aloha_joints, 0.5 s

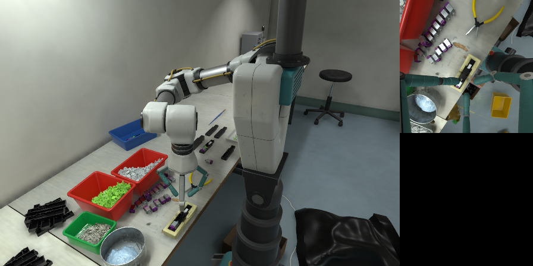R joints 75 5 -93 123 -111 97 118, 222 98 77, 5 2 -100, -100 1 -5, 33, tips 0 -23 167, 20 12 167, -20 11 167. Torso joints 327. Base. Camera -105 569 657, 42 -76 -50, -88 -47 -2
[1.303, 0.086, -1.620, 2.153, -1.936, 1.692, 2.059, 0.19, 0.000, -0.023, 0.167, 0.020, 0.012, 0.167, -0.020, 0.011, 0.167, 0.327, 0.000, 0.000, 0.000]

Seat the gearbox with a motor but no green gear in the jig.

done
